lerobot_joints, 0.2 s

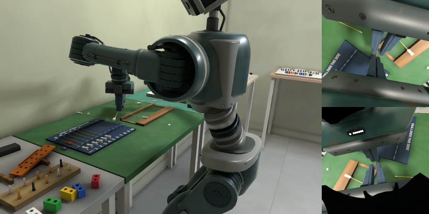R joints 62 32 -64 78 -69 87 -81, 462 -75 73, -37 62 -69, 86 51 0, 9. L joints 95 5 -106 83 97 -76 16, 444 -43 68, 0 1 -100, -88 -48 0, 1. Torso joints 349. Base. Camera -275 868 446, 46 -83 -30, -87 -49 4
{"right_j1.pos": 61.8, "right_j2.pos": 32.2, "right_j3.pos": -63.8, "right_j4.pos": 77.6, "right_j5.pos": -69.5, "right_j6.pos": 86.8, "right_j7.pos": -81.1, "right_grip.pos": 8, "left_j1.pos": 95.5, "left_j2.pos": 4.6, "left_j3.pos": -105.6, "left_j4.pos": 83.4, "left_j5.pos": 97.3, "left_j6.pos": -76.1, "left_j7.pos": 15.7, "left_grip.pos": 1, "t1.pos": 348.5, "forward.pos": 0.0, "left.pos": 0.0, "turn_left.pos": 0.0}

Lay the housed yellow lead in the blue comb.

{"right_j1.pos": 61.9, "right_j2.pos": 32.5, "right_j3.pos": -63.8, "right_j4.pos": 77.6, "right_j5.pos": -69.8, "right_j6.pos": 86.7, "right_j7.pos": -81.0, "right_grip.pos": 0, "left_j1.pos": 95.5, "left_j2.pos": 4.8, "left_j3.pos": -105.7, "left_j4.pos": 83.6, "left_j5.pos": 97.4, "left_j6.pos": -76.3, "left_j7.pos": 15.7, "left_grip.pos": 0, "t1.pos": 348.5, "forward.pos": 0.1, "left.pos": 0.0, "turn_left.pos": 0.0}
